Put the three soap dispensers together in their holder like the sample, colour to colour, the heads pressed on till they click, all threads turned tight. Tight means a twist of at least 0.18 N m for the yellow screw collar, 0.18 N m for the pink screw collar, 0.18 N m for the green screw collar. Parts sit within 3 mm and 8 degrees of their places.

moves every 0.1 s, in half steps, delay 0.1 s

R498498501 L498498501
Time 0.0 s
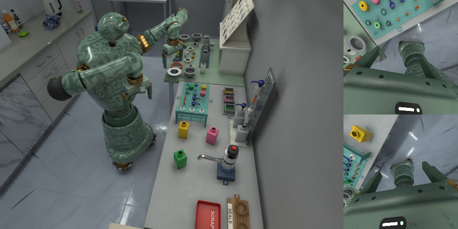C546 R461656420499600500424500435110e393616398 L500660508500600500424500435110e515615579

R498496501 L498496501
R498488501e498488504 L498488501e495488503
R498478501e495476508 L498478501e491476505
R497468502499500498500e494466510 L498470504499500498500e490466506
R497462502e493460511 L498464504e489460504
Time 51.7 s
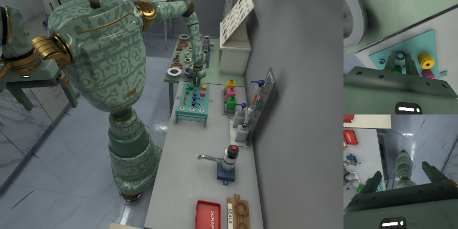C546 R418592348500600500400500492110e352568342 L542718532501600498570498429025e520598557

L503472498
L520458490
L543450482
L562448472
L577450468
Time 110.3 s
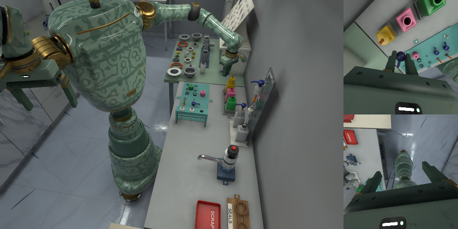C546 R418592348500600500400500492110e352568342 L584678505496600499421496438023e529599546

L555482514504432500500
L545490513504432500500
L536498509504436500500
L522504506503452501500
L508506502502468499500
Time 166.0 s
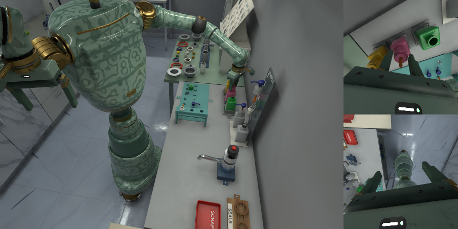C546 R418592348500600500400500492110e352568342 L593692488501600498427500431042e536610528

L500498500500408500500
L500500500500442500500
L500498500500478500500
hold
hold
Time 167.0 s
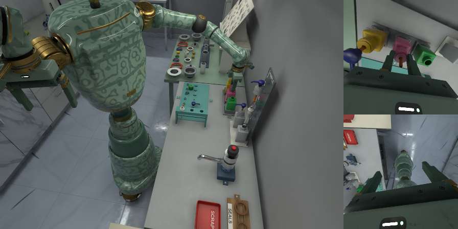C546 R418592348500600500400500492110e352568342 L593692488501600499494499400033e537608527

L498500501500542500500
L500500500500580500500
L501500502500594500500
L501500502500596500500
L498500501500598500500
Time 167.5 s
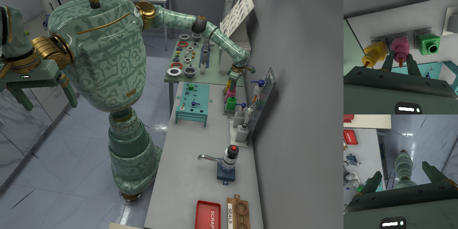C546 R418592348500600500400500492110e352568342 L593692488501600498447499415033e536609527

L498500501502598499500
L498500501502598499500e502498499
L500500500501598502500
L500500500501598502500
L498500501502598499500
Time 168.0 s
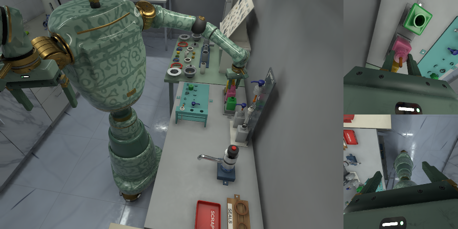C546 R418592348500600500400500492110e352568342 L593692488501600498400501493033e536610527

L498500501502598499500
L499500503502598499500
L499500503503598501500
L499500503503598501500
L500500500500598500500
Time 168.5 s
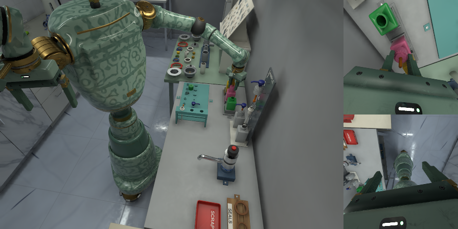C546 R418592348500600500400500492110e352568342 L593692488501600498443502582033e535612528

L500500500500598500500e502498499
L500500500502598499500
L498500501502598499500
L499500503502598499500
L501500502502592499500
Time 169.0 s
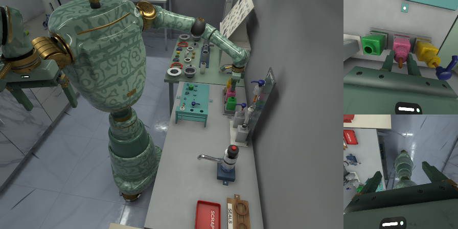C546 R418592348500600500400500492110e352568342 L593692488501600498524502597033e535612528

L501500502502556499500
L499500503502520499500
hold
hold
L499500503500516500500
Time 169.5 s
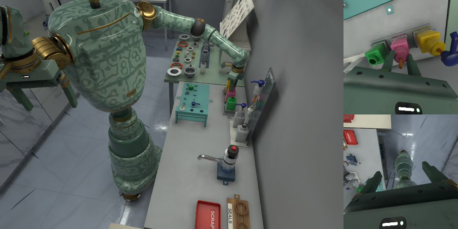C546 R418592348500600500400500492110e352568342 L593692488501600498563501578033e535613528

L499500503500530500500
L500500500502522499500
hold
hold
L503498501500498500500
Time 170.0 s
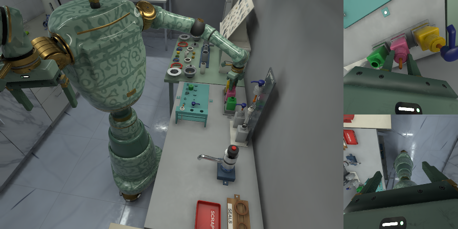C546 R418592348500600500400500492110e352568342 L593692488501600498572501569033e535613528

L503498501500492500512
L502498499500492500500
hold
hold
hold
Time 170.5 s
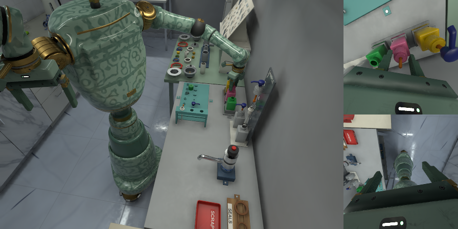C546 R418592348500600500400500492110e352568342 L593692488501600498569501572045e535613527

hold
L501486502
L500468500
L498442501
L496422500
L487412498500496500500
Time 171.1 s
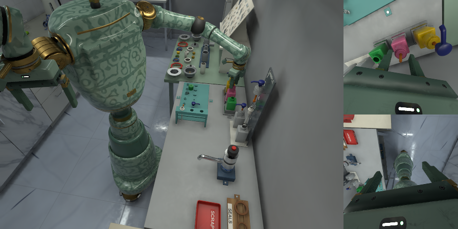C546 R418592348500600500400500492110e352568342 L593685488501600498570501572045e535610530

L469422495500494500500
L439466492500490500500e488470542
L415514490501486502491
L407542488501480502500
L407554488498474501500
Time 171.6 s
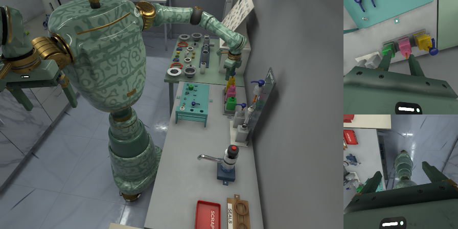C546 R418592348500600500400500492110e352568342 L581672487502600499564500577045e532602541

L409560489498472501500
L413562491499470503500
L415564490499470503500
L417564489500470500500
L419566490500472500500
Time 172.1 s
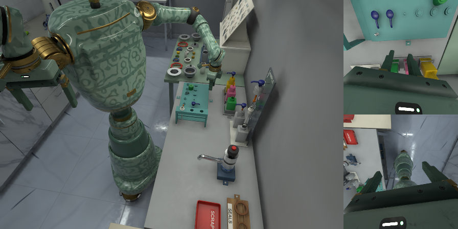C546 R418592348500600500400500492110e352568342 L556689483501600498541501591036e529605546

L422568491500474500500
L428566492500478500500
L438560493500484500500
L457546495499488498500
L476530498
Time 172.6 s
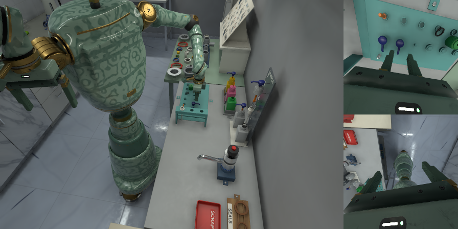C546 R418592348500600500400500492110e352568342 L536707481501600499519501598036e527614543

L490514499498498501500
hold
L500498500
hold
hold
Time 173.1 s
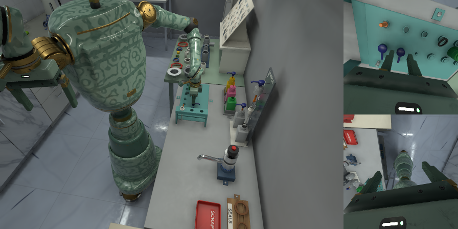C546 R418592348500600500400500492110e352568342 L532711480501600498516502599036e526616542

hold
L500506500
L500512500
L498512501
L498512501
L500518500
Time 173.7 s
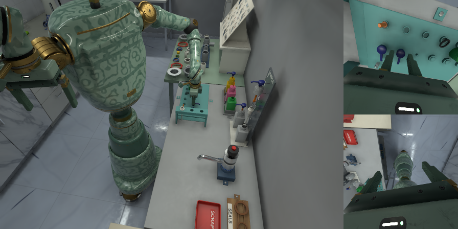C546 R418592348500600500400500492110e352568342 L532713480501600498516502599036e526617542

L500524500
L500518500
hold
L500500500
L500500500500500500476
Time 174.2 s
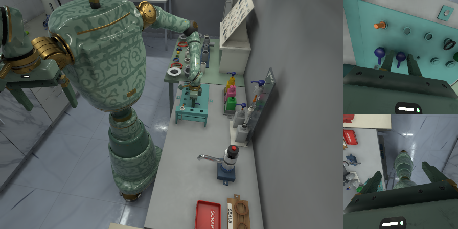C546 R418592348500600500400500492110e352568342 L532717480501600498516502599036e526620540

hold
hold
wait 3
L500494500
L500488500500498500500
L500478500500488500500
